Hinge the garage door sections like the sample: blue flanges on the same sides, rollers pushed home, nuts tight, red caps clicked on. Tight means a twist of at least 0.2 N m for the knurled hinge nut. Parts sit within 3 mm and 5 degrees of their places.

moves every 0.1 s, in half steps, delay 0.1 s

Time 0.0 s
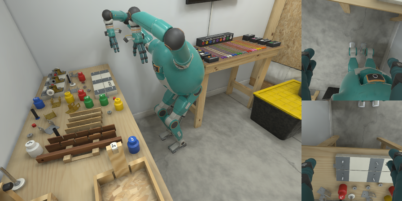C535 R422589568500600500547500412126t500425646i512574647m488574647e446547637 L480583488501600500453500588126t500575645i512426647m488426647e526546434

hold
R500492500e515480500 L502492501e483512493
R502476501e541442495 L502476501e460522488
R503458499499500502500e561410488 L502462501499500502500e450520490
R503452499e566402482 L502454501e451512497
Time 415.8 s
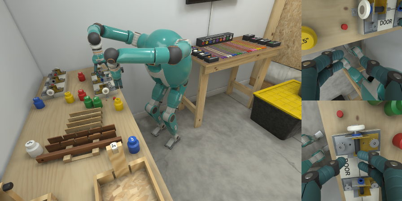C535 R419610488500600500406500466020t500481646i512518646m488519647e401552559 L450610462488587548478450584029t500523645i512478646m488477647e531568449

B493490520
hold
hold
L499504497498502504500 B500500500
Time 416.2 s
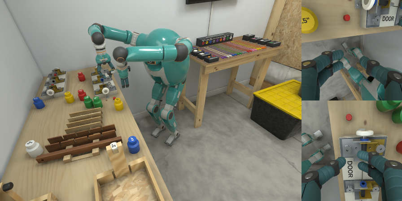C535 R423610487500600500408500461020t500481646i512518646m488519647e400552558 L455610462486587548474450583029t500523645i512478646m488477647e535568453

L487512505490508524500
L473522513484514545500
L468528515478516554500
L468532510473516554500
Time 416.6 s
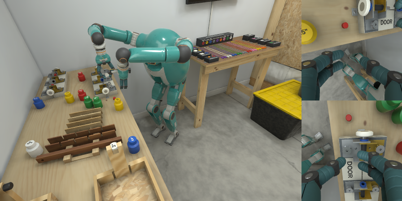C535 R423610487500600500408500461020t500481646i512518646m488519647e400552558 L450613464470586542491454588029t500523645i512478646m488477647e543571450

L465532512469516554500
L464530513465514553500
L466530514462512549500
L467532512461512549500e531520498
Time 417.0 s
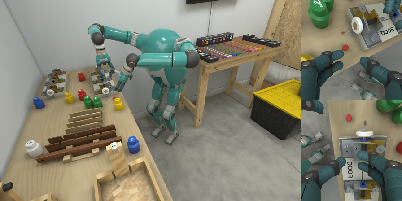C535 R423610487500600500408500461020t500481646i512518646m488519647e400552558 L441621467438575525517482597029t500523645i512478646m488477647e552578449

L467532512460510544500e518518499
L467530512459508542500
L471534512461506536500
L476536512463504532500e499578502
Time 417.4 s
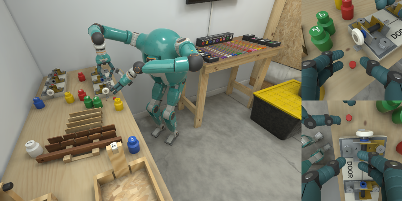C535 R423610487500600500408500461020t500481646i512518646m488519647e400552558 L434627469419558510524517595029t500523645i512478646m488477647e555584449

L484526507474502522500e503578503
L494512500e503542503
Le502508501
hold
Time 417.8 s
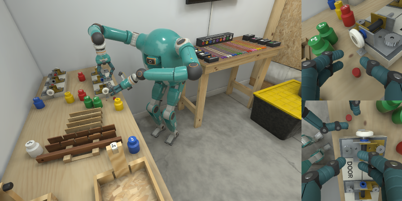C535 R423610487500600500408500461020t500481646i512518646m488519647e400551558 L432630470414550505523530593029t500523645i512478646m488477647e555594449

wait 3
L501500498
hold
hold
L500514500499500502500
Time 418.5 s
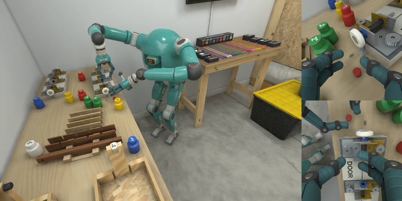C535 R423610487500600500408500461020t500481646i512518646m488519647e400552558 L432631469414551505523530593029t500523645i512478646m488477647e555594449

L499528502
L500534504
L501530503
L501528503500498500500
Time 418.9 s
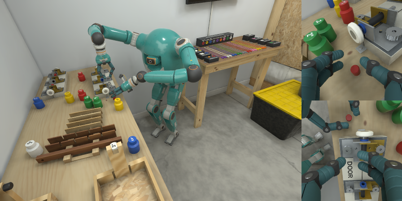C535 R423610487500600500408500461020t500481646i512518646m488519647e400552558 L432637470413550505522531593029t500523645i512478646m488477647e555599450

L500524500
L500514500
hold
hold
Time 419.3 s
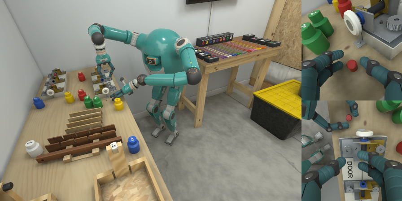C535 R423610487500600500408500461020t500481646i512518646m488519647e400552558 L432640470413550504522531593028t500523645i512478646m488477647e555602450

hold
Lt500501501
L499502502
hold
Lt500502501
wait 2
Lt500495500i500504500m500505500
hold
Lt500495500i500505500m500505500
Lt500495500i500505500m500505500
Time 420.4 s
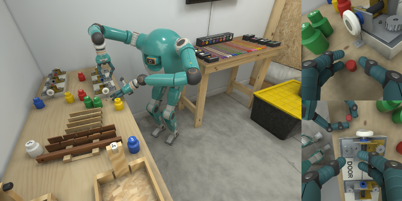C535 R423610487500600500408500461020t500481646i512518646m488519647e400552558 L432640470413550504522531593021t500518646i512481646m488481647e555602450

Lt500495500i500504500m500505500
Lt500495500i500505500m500505500
Lt500499500i500505500m500501500
Li500505500
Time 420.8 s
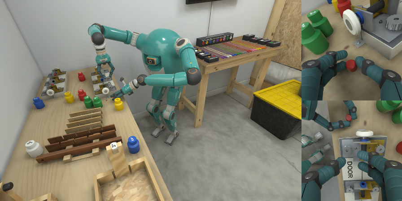C535 R423610487500600500408500461020t500481646i512518646m488519647e400552558 L432640470413550504522531593012t500514646i512486646m488484647e555602450

Lt500494498i500503499m500506498
Lt500484493i500509496m500513495
Lt500475487i500515492m500520491
Lt500476486i500515492m500523490
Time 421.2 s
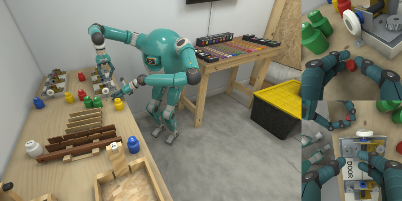C535 R423610487500600500408500461020t500481646i512518646m488519647e400552558 L432640470413550504522531593006t500511645i512492644m488484647e555602450

L500480500496500498500t500479488i500510495m500526489
L499446502489500495500t500482491m500528488e492452492
L496420505473502487500i500505498m500529487
L494410510455504477500t500485492i500508497m500511495
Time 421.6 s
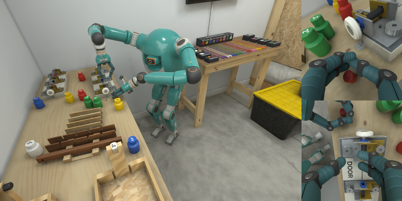C535 R423610487500600500408500461020t500481646i512518646m488519647e401551558 L432630470416554499524539589000t500502641i512498641m488498642e553593449

L485414522444508468500t500509504i500492505m500492504
L480436528453508472500
L488472519476504484500
hold
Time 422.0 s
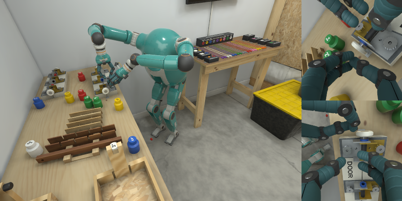C535 R423610487500600500408500461020t500481646i512518646m488519647e401551558 L429618475425565485536559572000t500509644i512492645m488492645e540578450

L501500498m500499501
hold
hold
hold
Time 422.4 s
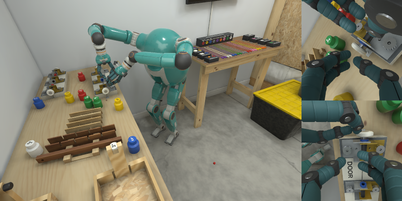C535 R423610487500600500408500461020t500481646i512518646m488519647e401551558 L429618474426565484537559572004t500511645i512490646m488490647e540578450

hold
hold
hold
hold
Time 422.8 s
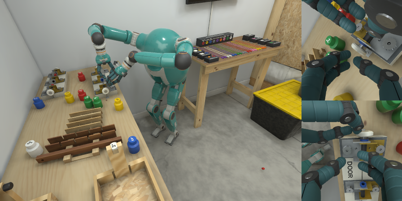C535 R423610487500600500408500461020t500481646i512518646m488519647e401551558 L429618475426565484537559572004t500511645i512490646m488490647e540578450

hold
hold
hold
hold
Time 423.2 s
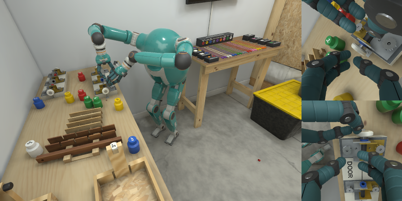C535 R423610487500600500408500461020t500481646i512518646m488519647e400551558 L429618475426565484537559572004t500511645i512490646m488490647e540578450

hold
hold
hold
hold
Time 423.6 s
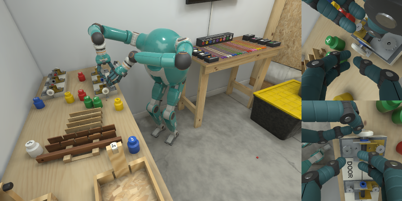C535 R423610487500600500408500461020t500481646i512518646m488519647e401551558 L429618475426565484537559572004t500511645i512490646m488490647e540578450

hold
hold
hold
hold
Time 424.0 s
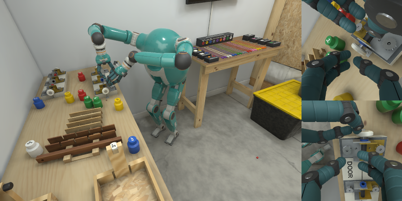C535 R423610487500600500408500461020t500481646i512518646m488519647e401551558 L429618475426565484537559572004t500511645i512490646m488490647e540578450

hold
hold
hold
L535500495516486493500t500507500i500492500m500493500
